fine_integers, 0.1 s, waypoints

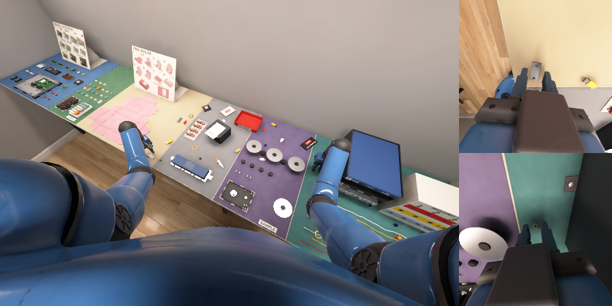R 546 -426 36, 0 0 -100, -22 -98 0, 25. L 512 559 35, 0 0 -100, 85 -52 0, 33. Base. Camera 98 10 821, 52 7 -85, 14 -99 0
54599,-42621,3582,31218,-3475,30,2545,51170,55882,3477,27367,15394,-101,3257,0,0,0

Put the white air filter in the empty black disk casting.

54606,-42653,3562,31275,-3365,43,2545,51191,55880,2640,27404,15394,-44,3257,62,12,1
